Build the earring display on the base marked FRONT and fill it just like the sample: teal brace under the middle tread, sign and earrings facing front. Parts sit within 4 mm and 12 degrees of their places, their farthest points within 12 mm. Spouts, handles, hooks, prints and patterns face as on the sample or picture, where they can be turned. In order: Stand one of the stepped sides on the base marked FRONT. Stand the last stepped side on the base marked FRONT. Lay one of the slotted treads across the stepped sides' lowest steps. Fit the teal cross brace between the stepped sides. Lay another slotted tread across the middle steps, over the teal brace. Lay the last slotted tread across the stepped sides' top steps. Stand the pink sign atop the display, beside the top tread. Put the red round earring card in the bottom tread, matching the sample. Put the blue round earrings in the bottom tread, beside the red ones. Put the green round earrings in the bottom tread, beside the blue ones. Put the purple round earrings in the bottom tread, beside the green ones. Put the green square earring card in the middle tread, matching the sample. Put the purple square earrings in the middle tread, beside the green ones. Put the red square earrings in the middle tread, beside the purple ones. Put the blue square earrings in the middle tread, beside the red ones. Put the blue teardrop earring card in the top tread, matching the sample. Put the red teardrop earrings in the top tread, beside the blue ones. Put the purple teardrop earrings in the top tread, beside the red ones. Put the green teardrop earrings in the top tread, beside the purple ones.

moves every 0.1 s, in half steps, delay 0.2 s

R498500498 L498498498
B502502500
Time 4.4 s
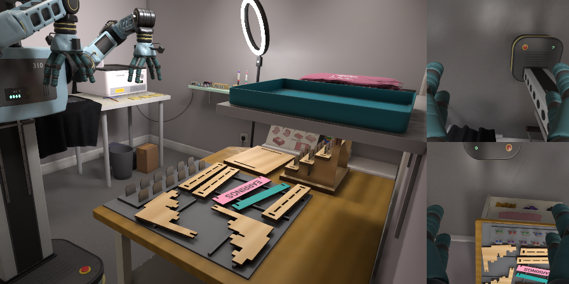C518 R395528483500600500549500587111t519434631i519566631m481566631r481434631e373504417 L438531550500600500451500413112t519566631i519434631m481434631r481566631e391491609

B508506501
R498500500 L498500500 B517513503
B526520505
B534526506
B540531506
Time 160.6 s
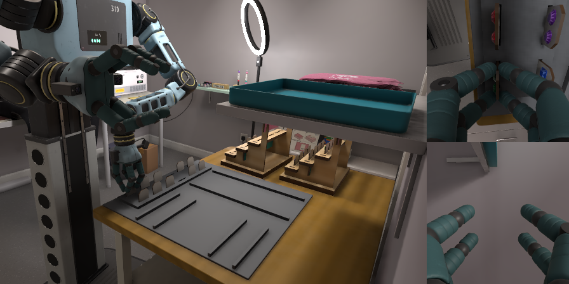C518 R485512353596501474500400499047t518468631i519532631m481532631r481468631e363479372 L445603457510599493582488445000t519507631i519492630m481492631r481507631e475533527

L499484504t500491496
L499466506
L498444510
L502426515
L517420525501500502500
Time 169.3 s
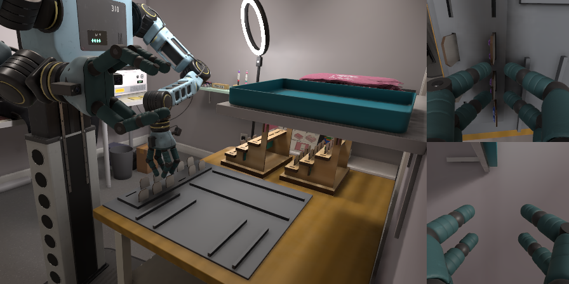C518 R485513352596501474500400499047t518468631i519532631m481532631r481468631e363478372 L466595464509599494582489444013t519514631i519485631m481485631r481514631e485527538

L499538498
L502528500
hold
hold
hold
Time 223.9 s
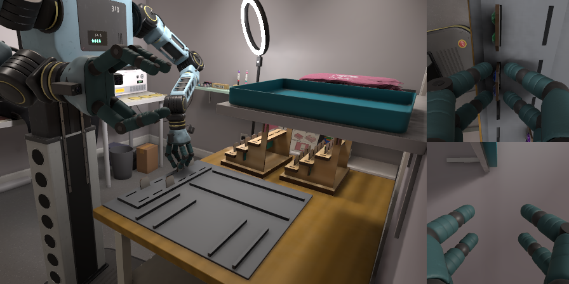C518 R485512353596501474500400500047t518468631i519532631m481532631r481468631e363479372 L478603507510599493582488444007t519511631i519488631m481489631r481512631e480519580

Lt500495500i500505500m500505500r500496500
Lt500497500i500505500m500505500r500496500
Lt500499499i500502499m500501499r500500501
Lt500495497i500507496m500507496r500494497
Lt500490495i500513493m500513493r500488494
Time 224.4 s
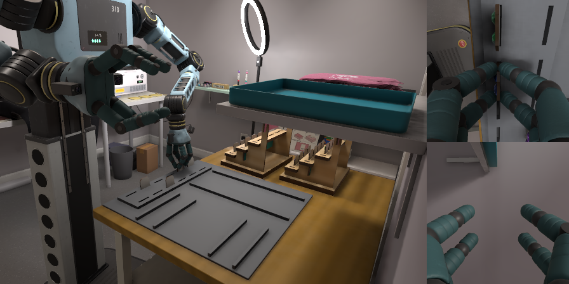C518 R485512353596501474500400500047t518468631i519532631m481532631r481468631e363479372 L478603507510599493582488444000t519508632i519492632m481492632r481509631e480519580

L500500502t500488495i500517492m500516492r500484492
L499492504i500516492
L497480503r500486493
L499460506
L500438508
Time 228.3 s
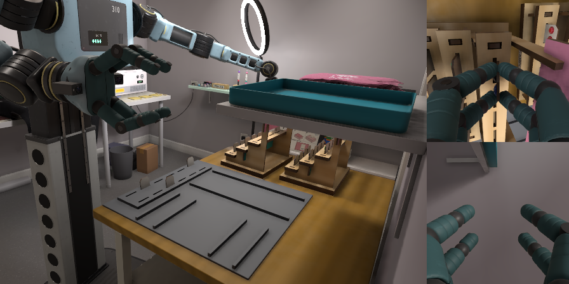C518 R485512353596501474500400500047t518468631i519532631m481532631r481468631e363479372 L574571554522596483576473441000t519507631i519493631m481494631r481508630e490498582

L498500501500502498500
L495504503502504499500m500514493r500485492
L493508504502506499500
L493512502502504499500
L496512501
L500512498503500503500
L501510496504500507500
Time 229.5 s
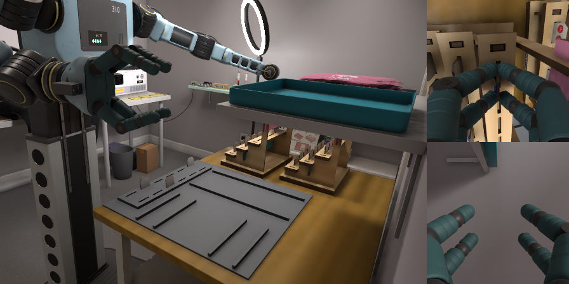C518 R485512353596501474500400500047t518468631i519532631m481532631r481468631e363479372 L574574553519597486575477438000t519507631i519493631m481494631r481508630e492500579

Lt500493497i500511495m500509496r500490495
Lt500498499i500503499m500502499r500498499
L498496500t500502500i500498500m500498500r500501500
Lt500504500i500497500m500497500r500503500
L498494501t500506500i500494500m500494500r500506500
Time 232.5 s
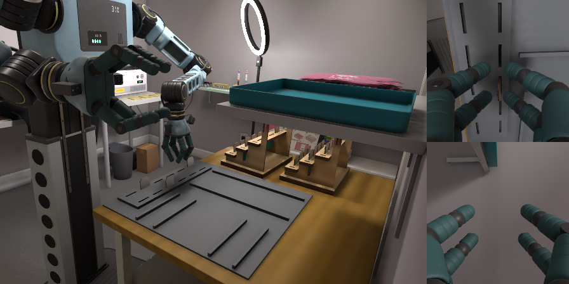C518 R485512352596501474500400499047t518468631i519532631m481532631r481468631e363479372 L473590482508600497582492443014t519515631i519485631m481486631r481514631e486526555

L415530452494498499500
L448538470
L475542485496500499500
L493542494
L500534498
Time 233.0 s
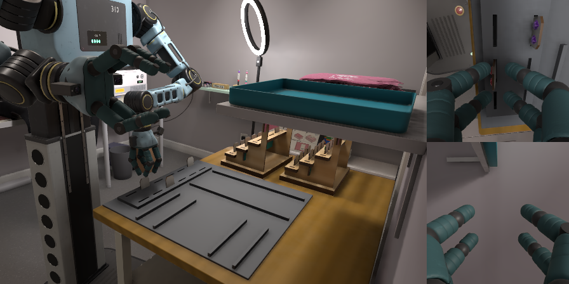C518 R485512352596501474500400499047t518468631i519532631m481532631r481468631e363479372 L453597470510599494583489445014t519515631i519485631m481486631r481514631e478534543

L502520500
hold
hold
hold
hold
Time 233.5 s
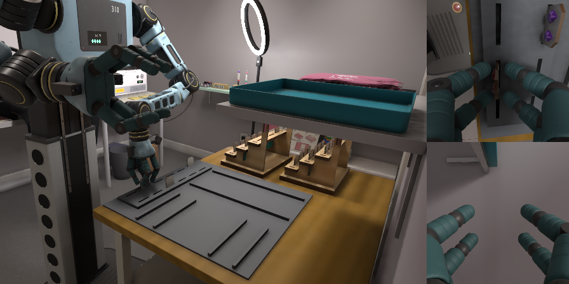C518 R485512352596501474500400499047t518468631i519532631m481532631r481468631e363479372 L453603469510599493582488445014t519515631i519485631m481486631r481514631e477535542

hold
L499500504
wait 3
Lt500495500i500506499m500504500r500496500
hold
Lt500495500i500506500m500504500
Lt500495500i500505500m500505500r500496500
Lt500495500i500504500
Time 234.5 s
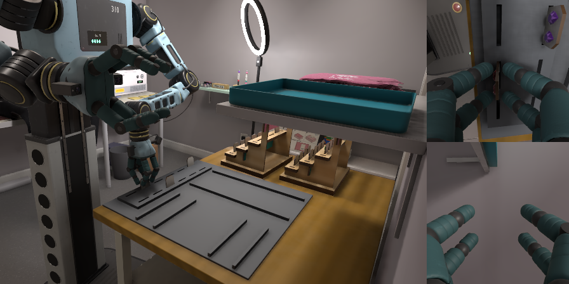C518 R485512353596501474500400499047t518468631i519532631m481532631r481468631e363479372 L453603469510599493582488445005t519511631i519489631m481489631r481511631e477535543

Lt500497500m500505500r500496500
Lt500501500i500500499m500499500r500496501
Lt500497499i500504499m500503499r500498500
L501500502t500492497i500510496m500509496r500493497
Lt500489495i500516493m500515493r500487493
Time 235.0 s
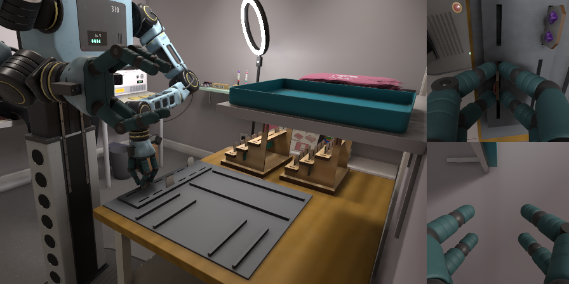C518 R485512353596501474500400499047t518468631i519532631m481532631r481468631e363479372 L453603469510599493582488445001t519508632i519491631m481491632r481508632e477535543

L500496502t500489494i500517491m500517491r500485491
L497486503m500516492r500486492e507492498
L497468505
L502446509i500516492
L513428514501500502500
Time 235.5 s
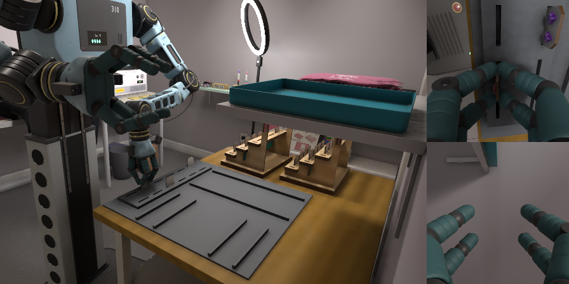C518 R485512353596501474500400499047t518468631i519532631m481532631r481468631e363479372 L453602469510599493582488445000t519506631i519493631m481493631r481507630e478534543

L537420524503498503500
L566422533503498503500
L596434546505498503500
L616448556
L629458563503500503500
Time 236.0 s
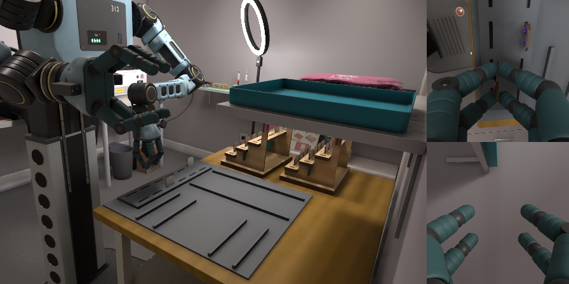C518 R485512352597500474500400499047t518468631i519532631m481532631r481468631e363479372 L461586474509599494583490445000t519506631i519493631m481493631r481507630e485527549

L630464567
L626466573
L621468575
L620468579499500498500
L617470585499500496500
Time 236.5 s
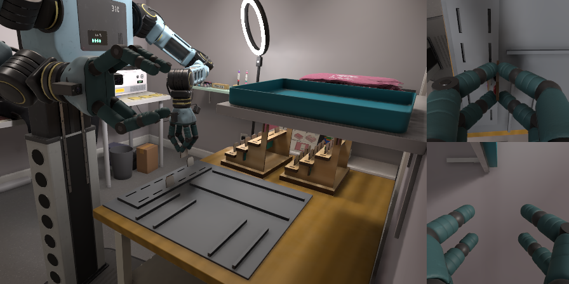C518 R485512353597501474500400499047t518468631i519532631m481532631r481468631e363478372 L489577488507600496583492445000t519506631i519493631m481493631r481507630e490514568

L616474589497502495500
L613476592497502495500
L613480594498504493500
L612482596498504491500
L610486597496504491500
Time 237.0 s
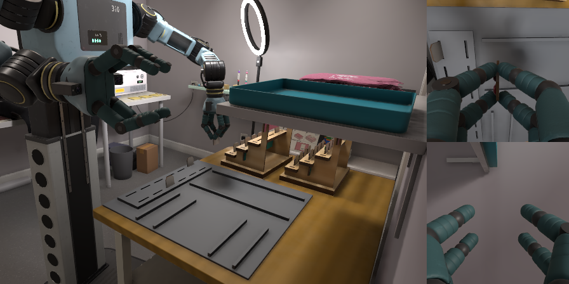C518 R485512353597501474500400500047t518468631i519532631m481532631r481468631e363478372 L515571506509599494582489444000t519506631i519493631m481493631r481507630e488503583

L612486596494504490500
L613488594494504490500
L616488591494504490500
L617490585494502490500
L615494578492502490500
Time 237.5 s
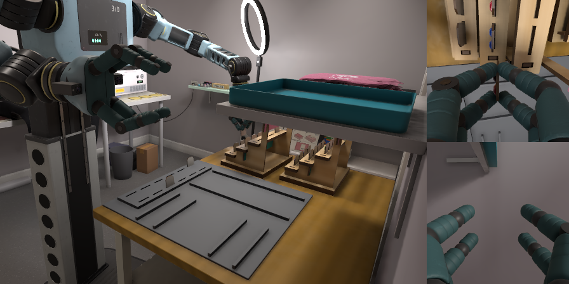C518 R485512353597501474500400500047t518468631i519532631m481532631r481468631e363478372 L541568527514598490579482442000t519506631i519493631m481493631r481507630e484497590

L601502564492502490500
L582510551494502490500
L554518532498502491500
L529518517500502494500
L509514506
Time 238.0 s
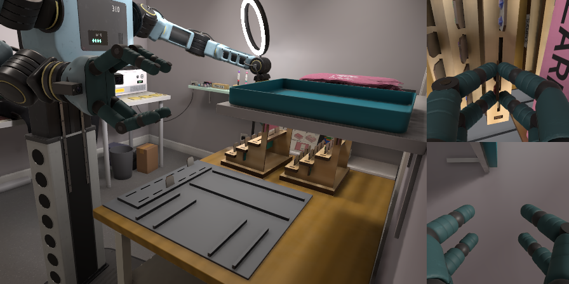C518 R485512353596501474501400500047t518468631i519532631m481532631r481468631e363478372 L564568542520597484577474442000t519506631i519493631m481493631r481507630e487498586

L501506502t500490496m500515493r500485492
hold
hold
hold
hold
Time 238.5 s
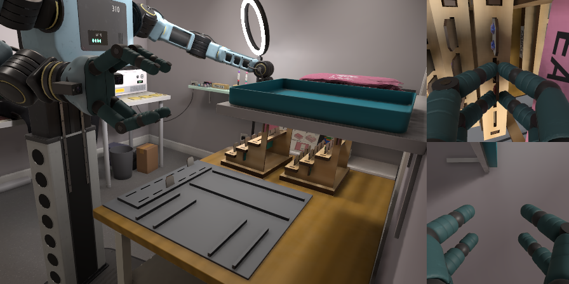C518 R485512353596501474500400500047t518468631i519532631m481532631r481468631e363478372 L566571544522596484576473441000t519506631i519493631m481493631r481507630e487499585

hold
L497498497
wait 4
L498500501
L495504503
L495506505
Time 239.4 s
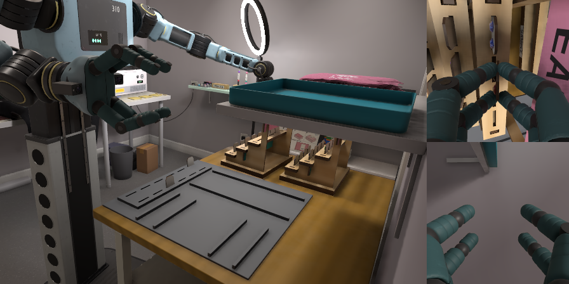C518 R485512353596501474500400500047t518468631i519532631m481532631r481468631e363478372 L566571543522596484576473441000t519506631i519493631m481493631r481507630e487499585

L495506505
L495508505
L497510503
L498512500
L501510496503500505500
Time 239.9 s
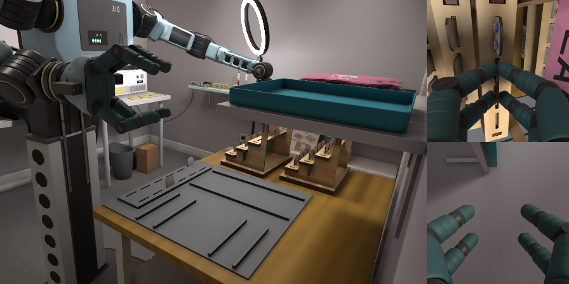C518 R485512353596501474500400500047t518468631i519532631m481532631r481468631e363478372 L566573544522596484576473441000t519506631i519493631m481493631r481507630e487500586

L501508496505500505500
L500504498505500505500
hold
hold
hold
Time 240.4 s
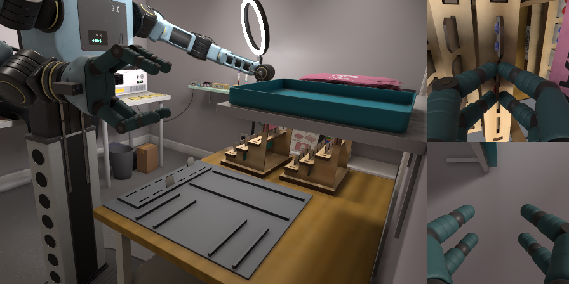C518 R485512353596501474500400500047t518468631i519532631m481532631r481468631e363478372 L566574544519597486577477440000t519507631i519493631m481493631r481507630e489501583

hold
L498498500t500493497i500512495m500511495r500489494
Lt500497499i500504498m500504498r500496498
L498496500t500501500i500499500m500499500r500501500
L498496501t500503500i500497500m500497500r500503500
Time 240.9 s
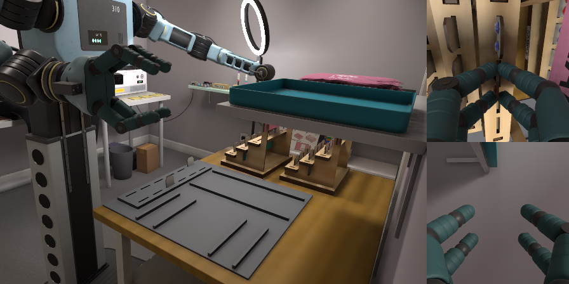C518 R485512353596501474500400500047t518468631i519532631m481532631r481468631e363478372 L566574543519597486577477440000t519507631i519492631m481493631r481507630e489501583

L495486503t500505500i500495500m500495500r500505500
L491474504t500507500i500494500m500493500r500507500
L480464497t500505500m500495500r500504500
L467462486501500502500i500498500m500498500
L442472461503500505500
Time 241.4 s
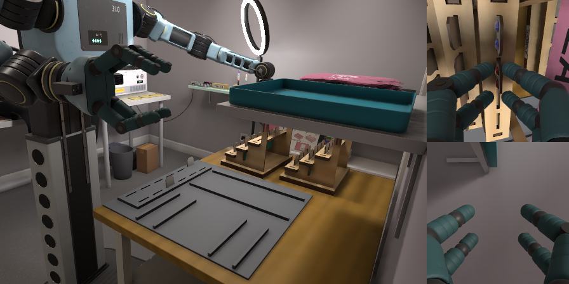C518 R485512353596501474500400500047t518468631i519532631m481532631r481468631e363478372 L565571544519597486577477440012t519514631i519486631m481486631r481514631e488499585

L418486439504500507500e495486513
L399502417506500508500
L389514407506498508500
L384528403504498507500
L383538405504498509500
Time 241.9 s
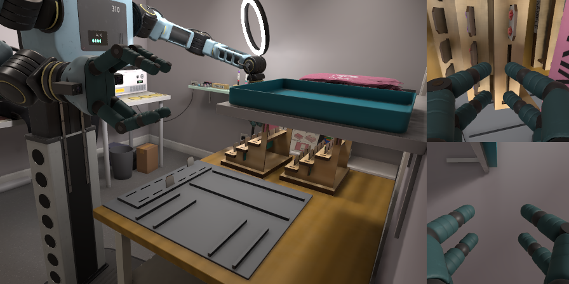C518 R485512353596501474500400500047t518468631i519532631m481532631r481468631e363479372 L547568530515598490578482440013t519515631i519486631m481486631r481514631e486497588

L385546408
L387550408502498507500
L386550410502498507500
L384548411503496505500
L382546413
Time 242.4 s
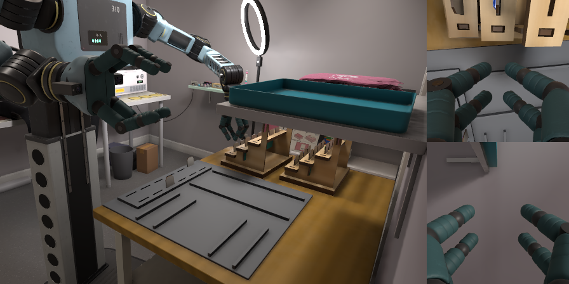C518 R485512353596501474500400500047t518468631i519532631m481532631r481468631e363479372 L522578509511599493580488441013t519515631i519486631m481486631r481514631e488505581

L379542414500498502500
L377540416500498502500e502554433
L377536416
L376534420498496501500
L379532423
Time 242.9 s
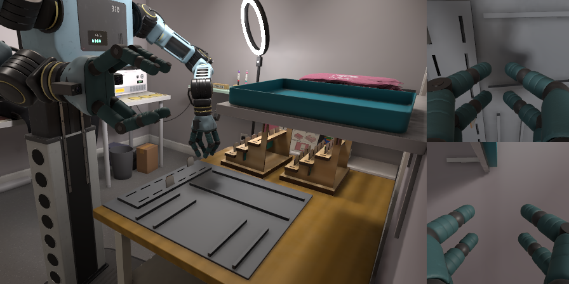C518 R485512353596501474500400500047t518468631i519532631m481532631r481468631e363479372 L495588490509599495581489443013t519515631i519486631m481486631r481514631e489517567

L391534432496496499500
L413534445
L443540465
L472544481
L494542492498500500500
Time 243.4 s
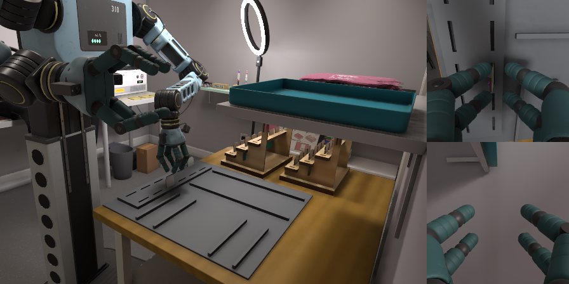C518 R485512352596501474500400499047t518468631i519532631m481532631r481468631e363479372 L474596475510599494582488445013t519515631i519486631m481486631r481514631e484528552

L500536498
L501522502
L500510502
hold
hold
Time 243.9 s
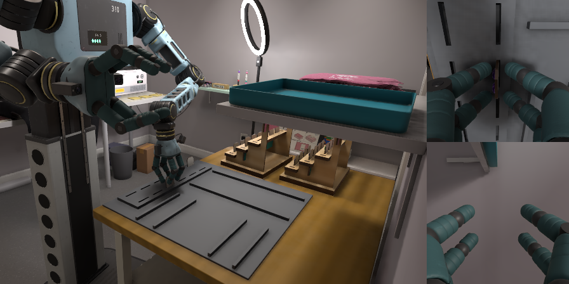C518 R485512353596501474500400499047t518468631i519532631m481532631r481468631e363479372 L473603474510599493582488445013t519515631i519486631m481486631r481514631e482531551

hold
hold
hold
L501500504
hold
L501500504
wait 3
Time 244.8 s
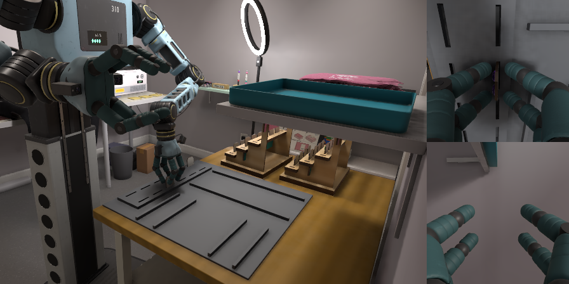C518 R485512353596501474500400499047t518468631i519532631m481532631r481468631e363479372 L473603474510599493582488445013t519515631i519486631m481486631r481514631e482531551

Lt500495500i500505500m500505500r500496501
hold
Lt500494500i500505500m500505500r500496500
Lt500494500i500506500m500505500r500494500
Lt500494500i500506500m500505500r500494500
Lt500499500i500503500m500503500
Lt500496497i500506496m500506497r500495497
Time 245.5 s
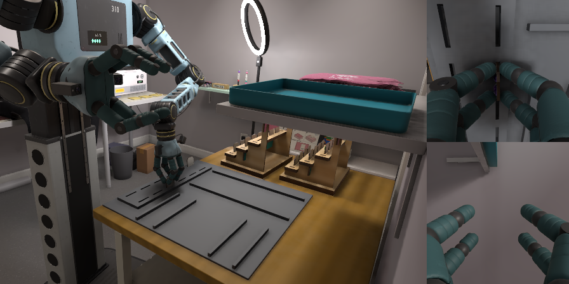C518 R485512353596501474500400499047t518468631i519532631m481532631r481468631e363479372 L473603474510599493582488445000t519508632i519491632m481491631r481509631e482531551

Lt500492495i500513493m500512494r500489494
Lt500488494i500517491m500517491r500485491
Lm500516492
L500492502t499490495
L497480503
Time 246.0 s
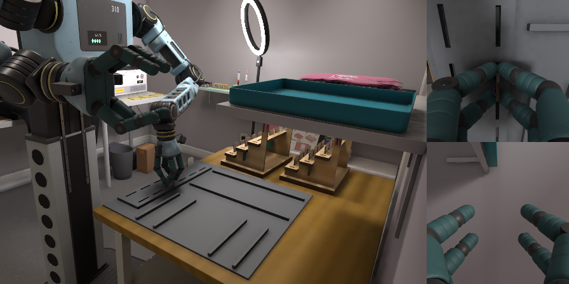C518 R485512353596501474500400499047t518468631i519532631m481532631r481468631e363479372 L473603474510599493582488445000t519506631i519493631m481493631r481507631e482531551

L502462509r500486493
L511444515
L534436529501500502500
L567440545
L598450561
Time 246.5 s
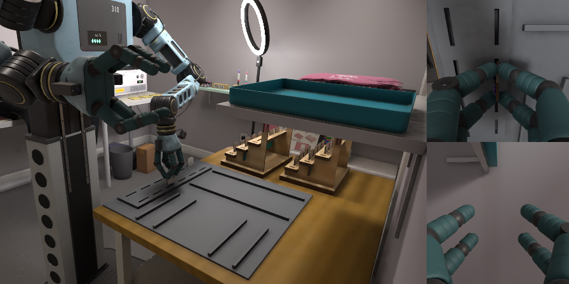C518 R485512352596501474500400499047t518468631i519532631m481532631r481468631e363479372 L474596475510599493582488445000t519506630i519493631m481493631r481507631e484528554

L616456572501502502500
L623456578500502502500
L622454580498502500500
L619450583497502497500
L617448587497502495500
